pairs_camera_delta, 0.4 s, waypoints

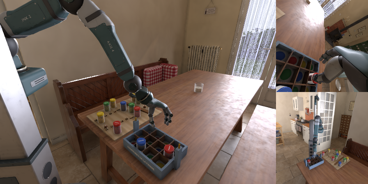R 104 149 663, 11 98 17, 95 -15 27, 51, tips 15 14 124, 24 80 126, 6 80 125. Base. Camera 1303, -2 -92 -39

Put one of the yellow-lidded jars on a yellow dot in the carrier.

position x=-91 y=-41 z=+112 rotation rx=+7.9 ry=-2.9 rz=+0.2 grip=-1 thumb thumb_x=+0 thumb_y=-1 thumb_z=+0 index index_x=+0 index_y=+0 index_z=+0 middle middle_x=+0 middle_y=+0 middle_z=+0 | base forward=+0 left=+0 turn_left=+0.0
